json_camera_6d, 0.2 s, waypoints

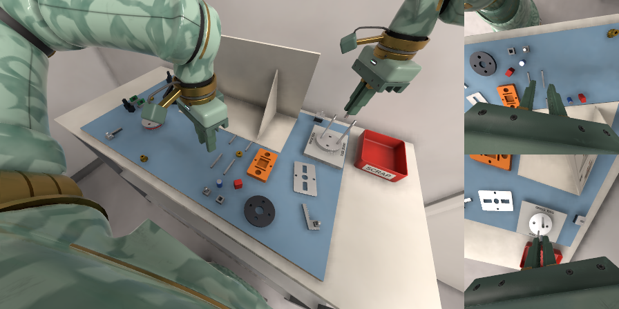R 304 -117 392, -1 62 79, 1 -79 62, 7. L -59 -29 364, 0 62 79, -63 -61 48, 24. Base. Head 30 52. Camera 392, 0 -62 -79
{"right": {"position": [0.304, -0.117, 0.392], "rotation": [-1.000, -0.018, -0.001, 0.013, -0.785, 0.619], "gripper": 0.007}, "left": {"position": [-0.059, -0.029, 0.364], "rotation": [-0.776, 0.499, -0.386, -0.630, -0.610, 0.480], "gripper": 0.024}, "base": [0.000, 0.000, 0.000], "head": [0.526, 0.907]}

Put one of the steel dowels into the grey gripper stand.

{"right": {"position": [0.314, -0.115, 0.427], "rotation": [-1.000, 0.000, 0.000, 0.000, -0.786, 0.618], "gripper": 0.000}, "left": {"position": [-0.059, -0.030, 0.364], "rotation": [-0.767, 0.505, -0.396, -0.642, -0.601, 0.476], "gripper": 0.024}, "base": [0.000, 0.000, 0.000], "head": [0.526, 0.907]}
